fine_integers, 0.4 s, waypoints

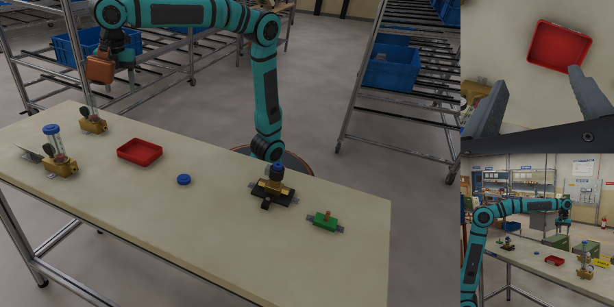R 499 -503 236, 0 0 -100, -23 97 0, 64. Base. Camera 1328 -41 620, -82 -10 -57, -15 99 5
49916,-50252,23566,3663,-31159,64,6432,0,0,0

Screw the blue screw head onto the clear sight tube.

56604,-38119,21256,10834,-29464,-88,6432,-5,0,0
